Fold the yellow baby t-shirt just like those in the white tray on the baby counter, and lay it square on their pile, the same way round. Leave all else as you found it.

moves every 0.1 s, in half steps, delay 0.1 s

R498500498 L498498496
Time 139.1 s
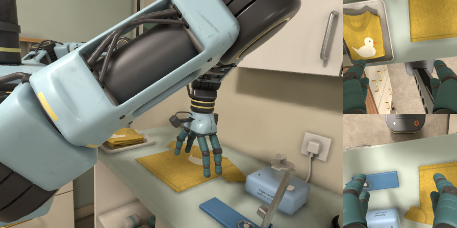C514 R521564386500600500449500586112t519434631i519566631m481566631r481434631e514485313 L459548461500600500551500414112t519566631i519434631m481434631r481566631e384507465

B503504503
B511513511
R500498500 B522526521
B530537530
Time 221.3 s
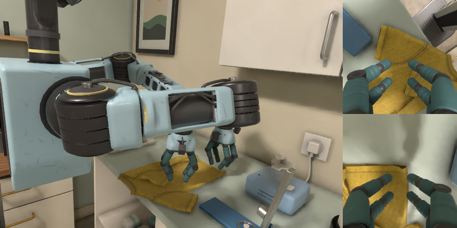C514 R551589433500600500561500421024t519480632i519520631m481520631r481480631e532520360 L512584399500600500400500509028t519522631i519478631m481478631r481522631e459512450

R496508502 L514516473500520500500
R496508502 L512518477500518498500
R498508502 L512520479500518498500
R498508502 L509520483498516498500
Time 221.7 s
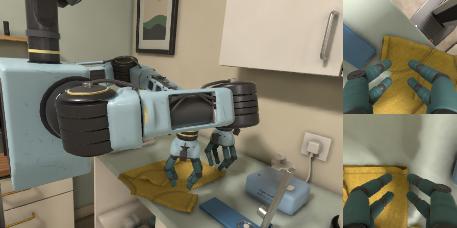C514 R550590433500600500561500421024t519480632i519520631m481520631r481480631e532521361 L515587394500600500402500520028t519522631i519478631m481478631r481522631e461515446

R496508502 L509520483498516500500
R496508500 L507520487500514500500
R496508500 L507518487500514500500
R496506500 L505518488500512498500
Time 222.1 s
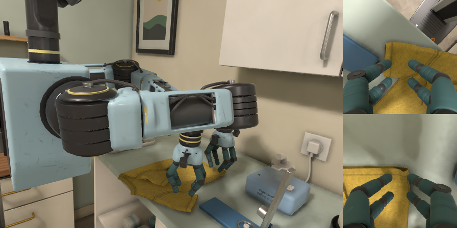C514 R550591434500600500561500421024t519480632i519520631m481520631r481480631e532521361 L517590392500600500404500528028t519522631i519478631m481478631r481522631e462518443

R496506500 L505514490500512498500
L502510494
hold
hold
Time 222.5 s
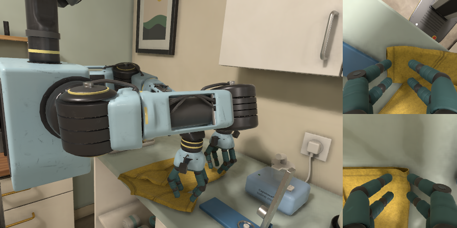C514 R550593434500600500561500421024t519480632i519520631m481520631r481480631e532522361 L518592390500600500406500534028t519522631i519478631m481478631r481522631e463520441

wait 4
R496498502
hold
hold
hold
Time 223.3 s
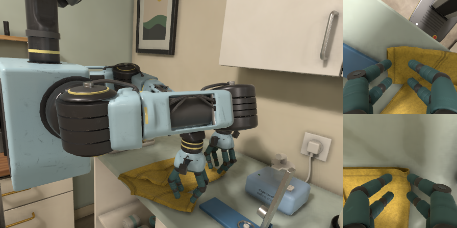C514 R550593434500600500561500421024t519480632i519520631m481520631r481480631e532522361 L518593390500600500406500534028t519522631i519478631m481478631r481522631e463520441

hold
R496502500 L496504500
R496506500 L496508500
R496512500 L496514500
R496516500 L498516502
R496516500 L498516502
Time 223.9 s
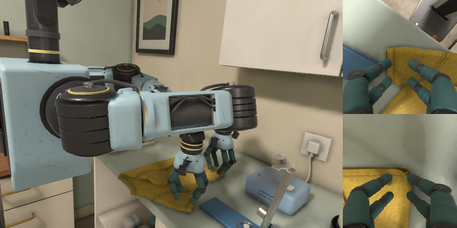C514 R550594434500600500561500421024t519480632i519520631m481520631r481480631e532523361 L518594390500600500406500534028t519522631i519478631m481478631r481522631e463521441

R496514500 L498514502e500502496
L498510500
R496504498
hold
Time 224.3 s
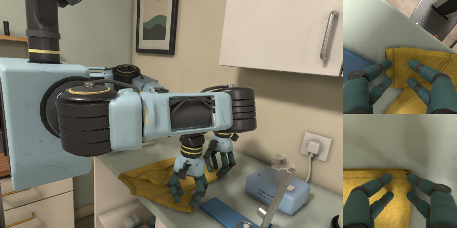C514 R550596434500600500561500421024t519480632i519520631m481520631r481480631e532523361 L518596390500600500406500534028t519522631i519478631m481478631r481522631e463521440

hold
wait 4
R498500500 L496500502
R498502500 L496502502
R498504500
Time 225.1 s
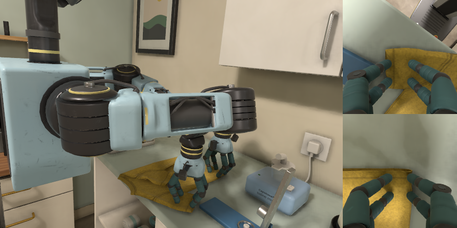C514 R550597434500600500561500421024t519480632i519520631m481520631r481480631e532524361 L518597390500600500406500534028t519522631i519478631m481478631r481522631e463521440

R496504500
R496506500 L498502500
R496506500t500500499
L498504500
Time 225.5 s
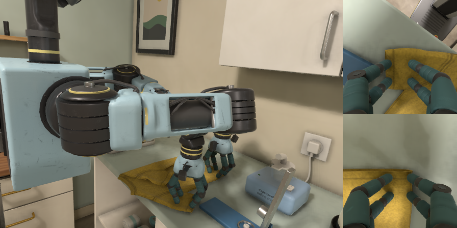C514 R550597434500600500561500421024t519480631i519520631m481520631r481481631e532524361 L518597390500600500406500534028t519522631i519478631m481478631r481522631e463521440

R498504500500500500500r500499500 L496504500
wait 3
Rt500500501r500498501
Lt500501500
hold
hold
Lt500499500i500501500m500501500
Rr500497500 Lt500495498i500507498m500507498r500493498
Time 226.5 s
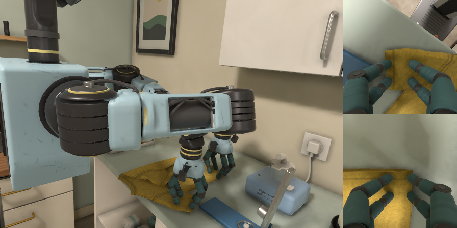C514 R550597434500600500561500421024t519480631i519520631m481520631r481481631e532524361 L518597390500600500406500534028t519522631i519478631m481478631r481522631e463522440

L496504502t500491497i500514496m500514496r500487496
Lt500489496i500517494m500516494r500484494
Rr500498501 Lt500493498i500511496m500511496r500489496
Lt500498501i500503500m500503500r500497500
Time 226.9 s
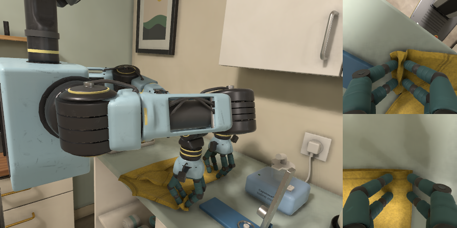C514 R550597434500600500562500421024t519480631i519520631m481520631r481479631e532524361 L518598390500600500406500534003t519511628i519493626m481491627r481509627e463522440

L498500500t500501502i500497502m500499502r500501502
L498502500t500502502i500496503m500498502r500503502
Lm500498502r500503502
Li500497502m500497502
L498504500
Rt500499500 Lt500502501i500497501m500497501r500502501
Lm500497501
Li500497501r500503501
Rt500501500i500499500m500499500r500500501 L496504502t500502501m500497501
Rt500505499i500492498m500492498r500508498 Lt500503501i500496501m500496501
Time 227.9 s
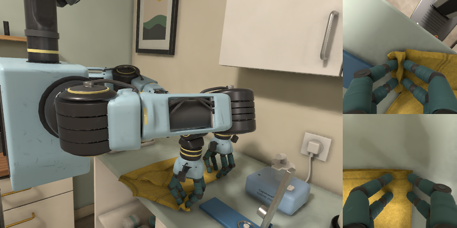C514 R550597434500600500561500421024t519480631i519520631m481520631r481480631e532524361 L518598390500600500406500534008t518512630i519489629m481489629r481512629e463522440

R496504500t500510497i500485495m500485495r500515495 L494504502t500504502i500494502m500494502r500504502
R498504500t500512496i500482493m500482493r500519493 L496504502t500505502i500494502m500494502r500505502
Rt500508498i500489496m500489496r500512496 Lt500505501i500494501m500494501r500505501
R498502500t500502500i500498500m500497500r500503500 Lt500506501i500494501m500494501r500505501
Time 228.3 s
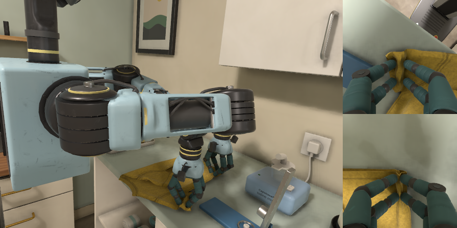C514 R550598434500600500561500421001t519490628i519507627m481508627r481492628e532524361 L517597390500600500406500534013t518514630i519486630m481486630r481514630e463522440

Rt500500501i500501502m500500501r500500501 Li500495501m500494501r500505501
Rt500499501i500502502m500501501r500499501 L498504500t500505501i500495501r500505501
R498504500i500503502m500502501r500498501 Lm500495501
Rt500498501m500502501 Li500496501r500504501
Ri500503501m500502501r500497501 L496504502t500502501i500498501m500498501r500501501
Ri500503502m500502502r500497502 Lt500497499i500505499m500506499r500494499
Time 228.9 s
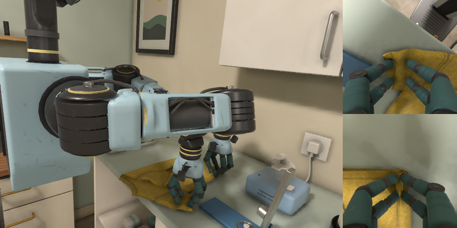C514 R550598434500600500561500421003t519489629i519509629m481510629r481491629e532524362 L517597390500600500406500534022t518519631i519481631m481481631r481519631e463522440

R498504502t500497502i500503502r500497502 Lt500492497i500513496m500513496r500487496
Ri500504501m500503501r500496501 L496504502t500486495i500522491m500522491r500479491
R496504502t500496501i500505501m500505501r500495501 L496502502t500485494i500522489m500522489r500478489
R496504502t500495501i500505501m500505501r500495501 L496500502t500491497i500513495m500514494r500487494
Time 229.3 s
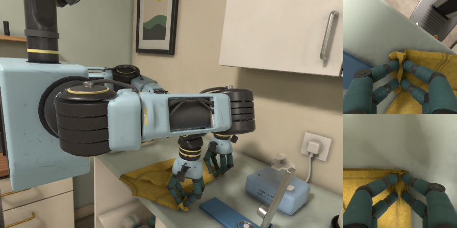C514 R550598434500600500561500421006t519489630i519511630m481511630r481489630e532524362 L517598390500600500406500534001t518510628i519493627m481492628r481508628e463522441

Rt500497501i500502501m500503501r500497501 L496500502t500493498i500509496m500511495r500489495
R496504502m500501501 L496502502
R496504502t500502500i500496499m500496499r500504499 L496504502i500509497m500511496r500489496
Rt500505498i500491496m500491496r500508497 Lt500494498i500508497m500509496r500490496
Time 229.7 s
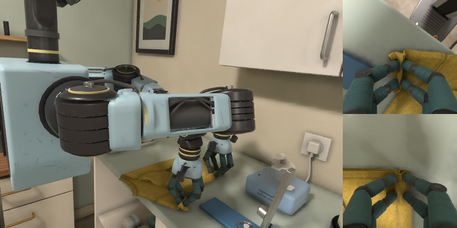C514 R549597434500600500561500421009t519487630i519513630m481513630r481487630e532524362 L517598391500600500406500534001t518510628i519493627m481492628r481508628e463522441

Rt500506498i500490496m500490496r500509497 Lt500495499i500507498m500508497r500492497
Rt500503499i500494498m500494498r500506498 Lt500496499i500505498m500507497r500493497
Rt500501500i500498500m500498500r500502500 Lt500497500i500504499m500505499r500495499
Rt500500501i500500501m500499500r500501500 Lt500499500i500502500m500503500r500497500
R498504500t500499501i500501501m500500501r500499501 Li500500501m500502500r500499500
Ri500501501m500501501 L496504502t500501500m500501500
Ri500501501m500501501r500498501 Lt500501501i500499501m500500501r500501501
Rt500498501i500502501m500502501 Lt500502501i500498501m500499501
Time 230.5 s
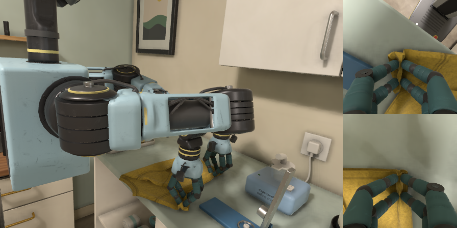C514 R549598434500600500562500421002t519490630i519509630m481509630r481491629e531524362 L517598391500600500406500534003t518510629i519491629m481491629r481509630e463522441

Rt500500501i500499500m500499500r500500501 L496504502t500500501i500499500m500501500r500499500
R498504502t500502500i500496499m500496499r500504499 L496504502t500497499i500505498m500506498r500494498
hold
R496504502r500503499 L496504502m500505498r500496498
R496504502t500502500i500496499m500496499r500504499 L494504502t500497499i500506498m500507498r500494498
Rt500506498i500491496m500490496r500509496 Lt500492497i500512495m500513494r500487494
R496504504t500508497i500487494m500487494r500512495 L494502502t500489495i500517492m500518491r500482491
Rt500507497i500488495
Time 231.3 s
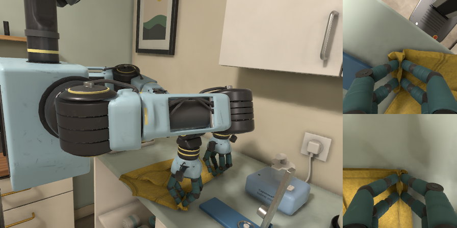C514 R549598435500600500562500421001t519492630i519508630m481508630r481492629e531524363 L516598391500600500406500534001t518509629i519492629m481491629r481508629e463521442

R496504504t500509496i500484493m500485493r500515493 L494504503t500486493i500521489m500522488r500479488
Rt500517491i500474484m500474484r500526485 Lt500479488i500531479m500532478r500469478
R494504503t500522486i500466476m500466476r500533477 Lt500478487i500532478m500533477r500468477
Rt500523486m500466475r500533476 Li500532477r500468476
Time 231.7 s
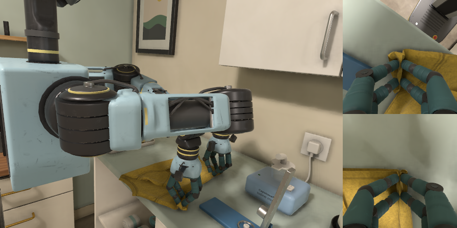C514 R549598435500600500561500421000t519492630i519508630m481508630r481492630e531524363 L516598391500600500406500534000t519509629i519492629m481492629r481507629e463521442

L494502502
L494504502m500533476
R496504502
hold
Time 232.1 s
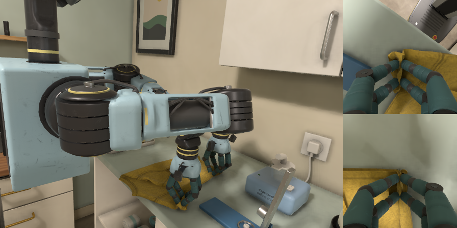C514 R549598435500600500561500421000t518492629i519508630m481508630r481492629e531524363 L515598391500600500406500534000t519509629i519492629m481492629r481507629e463521443

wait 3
R496502502 L498498502500502502500
R496498502 L496492504500504502500
R496496502 L496486504500506500500
R498492502 L496480506500508500500
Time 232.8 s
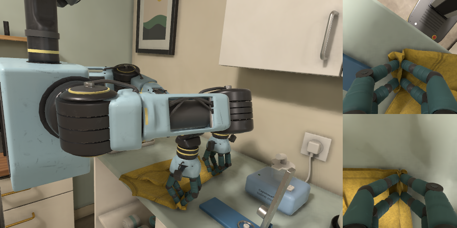C514 R548598435500600500562500421000t518492629i519508630m481508630r481492629e531524363 L515597391500600500406500535000t519509629i519492629m481492629r481507629e463521442

R498488500 L494476505500508500500
R498486500 L494474505498508500500
R496486500 L492474505498510500500
R496486500 L491474507500510500500
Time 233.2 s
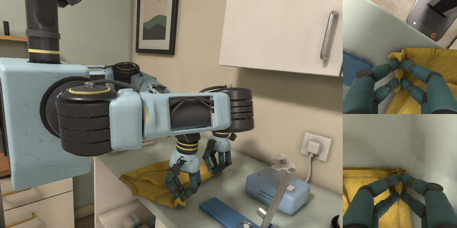C514 R549596436500600500562500421000t518492629i519508630m481508630r481492629e531524363 L515594392500600500408500539000t519509629i519492629m481492629r481507629e462519444

R496486500 L491474509500512500500
R498486500 L489474511500514500500
R496486500 L487474513500520500500
R496484502 L487474515500526500500
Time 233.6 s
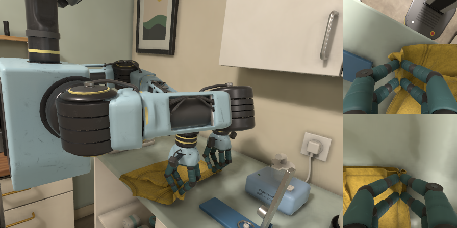C514 R549594436500600500561500421000t518492629i519508630m481508630r481492629e531523362 L513589394500600500412500547000t519509629i519492629m481492629r481507629e461517447

R496484502 L482474519500530500500
R496484504 L482474523500532500500
R494484503 L478474524500534500500e488482527
R492486505 L478476526500534500500
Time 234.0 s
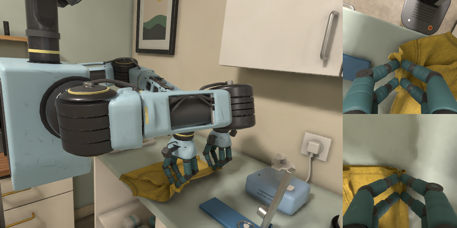C514 R548592436500600500561500421000t518492629i519508630m481508630r481492629e531522363 L511585397500600500421500561000t519509629i519492629m481492629r481507629e459515451

R492488505 L476478528500534500500
R492490505 L475482530500534500500
R494492505 L475488530500534500500
R494494505 L476494528500536500500
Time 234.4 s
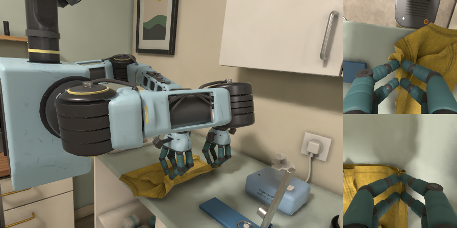C514 R548590437500600500561500421000t518492629i519508630m481508630r481492629e531521363 L508583401500600500432500573000t519509629i519492629m481492629r481507629e457513455

R494498505 L476500528500534500500
R492500505 L476502528500534502500
R492500505 L476506528500532502500
R492500505 L476508528500532500500
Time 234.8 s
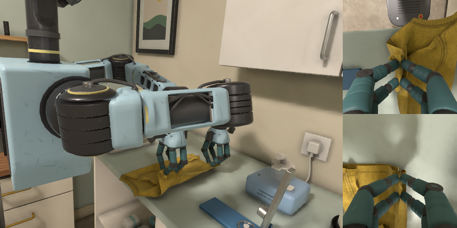C514 R547590438500600500562500421000t518492629i519508630m481508630r481492629e530521364 L505582405500600499447500585000t519509629i519492629m481492629r481507629e455513461

R492502505 L476512528500532500500
R492502505 L478512526500532500500e484500525
R491502507 L478514524500530500500
R491502507 L480512522500528500500
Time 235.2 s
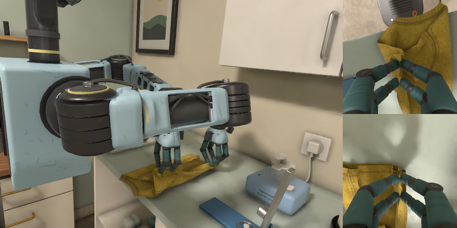C514 R546590439500600500561500421000t518492629i519508630m481508630r481492629e530521365 L502584410500600499462500593000t519509629i519492629m481492629r481507629e452514465

R492504505 L482514519502524500500
R492504505 L483514517502520500500
R494506503 L485516515500518500500
R494506503 L487516513500514500500
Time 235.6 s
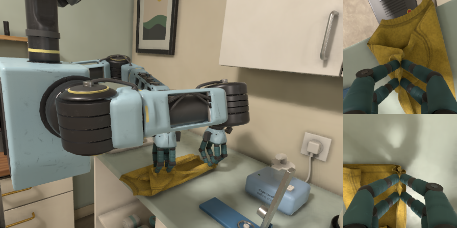C514 R545591440500600500562500421000t518492629i519508630m481508630r481492629e529522366 L499587413500600500476500597000t519509629i519492629m481492629r481507629e450514469

R494508503 L489516511500512500500
R494508505 L489516509500510500500
R494508505 L491516509500510500500
R494508503 L491516507500508500500
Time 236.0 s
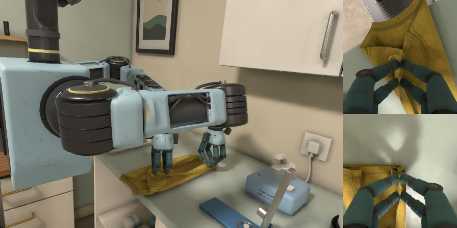C514 R544592441500600500561500421000t518492629i519508630m481508630r481492629e529522367 L498589415499600500481500598000t519509629i519493629m481492629r481507629e449515470

R494508503 L493514507500508500500
R496506502 L494512505500506500500
R496504502
L496504500
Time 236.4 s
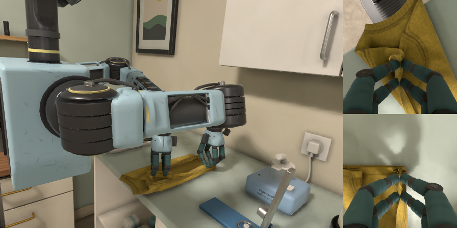C514 R544594441500600500561500421000t518492629i519508630m481508630r481492629e529523368 L497592416499600500485500599000t519509629i519493629m481492629r481507629e448516471

L498502500500502500500
L498500498
hold
hold
hold
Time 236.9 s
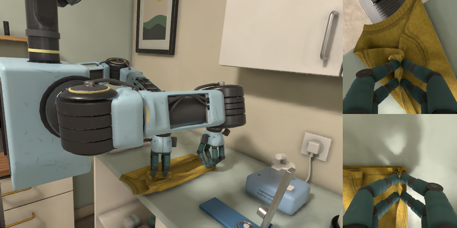C514 R544594442500600500561500421000t518492629i519508630m481508630r481492629e529523368 L497592416499600500486500599000t519509629i519493629m481492629r481507629e448517471

hold
hold
L500500500
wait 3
L496500502
R496498502 L494500503
R494498503 L492500505500502498500
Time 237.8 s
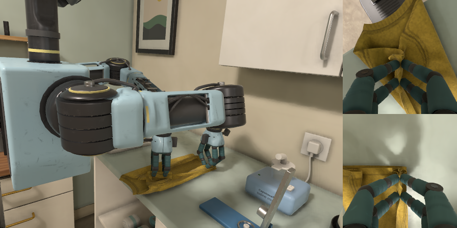C514 R544594442500600500561500421000t518492629i519508630m481508630r481492629e529523368 L497592416499600500486500599000t519509629i519493629m481492629r481507629e448517471

R494498505 L491500507
R492498505 L489500509
R492496505 L489500509502502498500
L491500509
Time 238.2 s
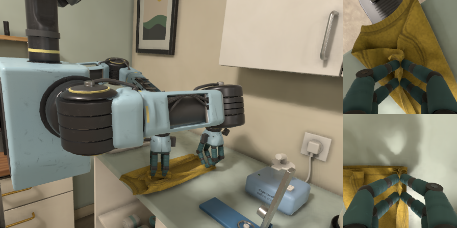C514 R543594442500600500561500421000t518492629i519508630m481508630r481492629e528523369 L496592417500600500487500599000t519509629i519493629m481492629r481507629e447517472

R494496503 L491500507
R496498502
hold
hold
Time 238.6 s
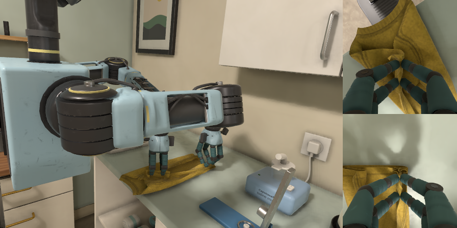C514 R542593443500600500561500421000t518492629i519508630m481508630r481492629e528523369 L495592418501600500487500599000t519509629i519493629m481492629r481507629e446516474

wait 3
Rt500520488i500469479m500469479r500530479 L498500500t499480489i500529481m500530480r500470480
R496500500t500509495i500484491m500483491r500516491 L500502502498502502500t499491495i500515492m500516491r500485491
R496502500t500495501i500503500m500503500r500497500 Lt499504501i500497501m500497500r500503500
Rt500491502i500510502m500509502r500491502 L500504502t499509502i500489502m500490502r500511502
R496502500t500486502i500515502m500515502r500486502 L498502502500500500500t499513502i500485502m500485502r500515502
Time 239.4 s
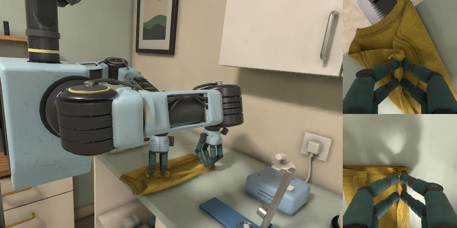C514 R542594443500600500561500421000t518491629i519508629m481508630r481492629e528523369 L495593419500600500488500599001t519509629i519492629m481492629r481508629e446517474

R496502502t500491501i500511501m500511501r500489501 L496502504t500509501i500488502m500489502r500511502
R494502503t500493500i500509500m500509500r500491500 L495502508t500507500i500492500m500492500r500508500
R491502507i500504500m500504500r500496500 L493502513500498500500t500505500i500494500m500494500r500506500
R489502511 L492502519500496500500m500496500
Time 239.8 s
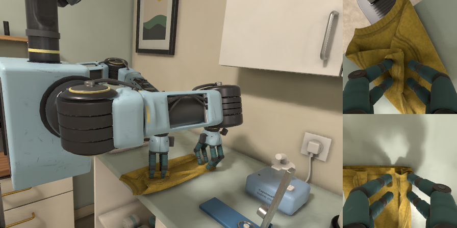C514 R542594444500600500561500421026t518479631i519521631m481521631r481479631e528524370 L495593419500600500488500599027t518521631i519479631m481479631r481521631e446517474

R485502515 L490502523
R483502517 L490502527500494500500
R483502517 L489502531e481492516
R482502519 L489502533500494500500e481494516
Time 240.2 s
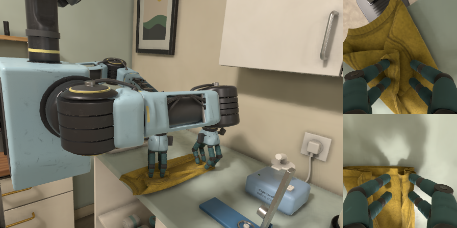C514 R540595446500600500561500421030t518477631i519523631m481523631r481477631e526524372 L494594423500600500486500599034t518525631i519475631m481475631r481525631e443517476

R480502520 L489502533500494500500
R480500520 L487502533500494500500
R480502520 L487502535502494500500
R482500519 L487502535502494500500
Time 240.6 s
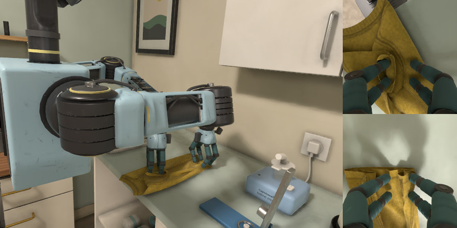C514 R537595450500600500561500421030t518477631i519523631m481523631r481477631e523525376 L492594429500600499482501598034t518525631i519475631m481475631r481525631e439516480

R480500518 L489500533
R483496517 L489496531500496500500
R483488517 L492490527500496500500
R487472513 L492474523500496500500
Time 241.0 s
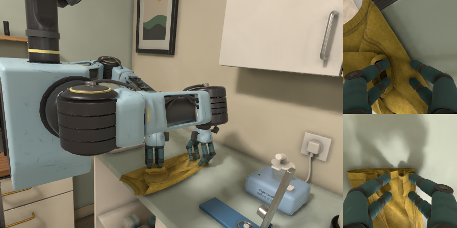C514 R535595452500600500561500421030t518477631i519523631m481523631r481477631e522526378 L491594434500600500480500598034t518525631i519475631m481475631r481525631e436516482

R489458511 L492460519500496500500
R492462505 L495462512
L496476506
hold
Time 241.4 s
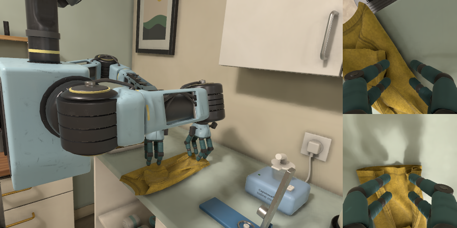C514 R533591455500600500561500421030t518476631i519523631m481523631r481477631e520524380 L490590437500600500478500598034t518525631i519475631m481475631r481525631e433514484

hold
hold
hold
hold
